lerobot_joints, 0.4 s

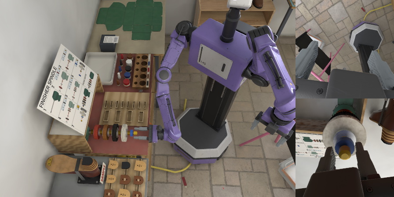R joints 67 -6 65 47 -43 134 58, 632 -121 97, 64 -76 0, 74 62 -27, 40. L joints 162 -16 -48 88 60 -112 -8, 423 413 492, 0 0 -100, 0 -100 0, 94. Torso joints 793. Camera 1018 396 1347, -40 -41 -82, -68 73 -4
{"right_j1.pos": 66.5, "right_j2.pos": -6.1, "right_j3.pos": 64.7, "right_j4.pos": 46.7, "right_j5.pos": -42.9, "right_j6.pos": 134.4, "right_j7.pos": 57.5, "right_grip.pos": 42, "left_j1.pos": 162.0, "left_j2.pos": -16.1, "left_j3.pos": -48.1, "left_j4.pos": 87.8, "left_j5.pos": 60.3, "left_j6.pos": -111.5, "left_j7.pos": -8.4, "left_grip.pos": 100, "t1.pos": 793.4}

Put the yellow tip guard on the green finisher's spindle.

{"right_j1.pos": 67.9, "right_j2.pos": -8.6, "right_j3.pos": 61.7, "right_j4.pos": 49.4, "right_j5.pos": -43.7, "right_j6.pos": 141.9, "right_j7.pos": 54.4, "right_grip.pos": 63, "left_j1.pos": 162.0, "left_j2.pos": -16.1, "left_j3.pos": -48.1, "left_j4.pos": 87.8, "left_j5.pos": 60.3, "left_j6.pos": -111.5, "left_j7.pos": -8.5, "left_grip.pos": 100, "t1.pos": 793.4}
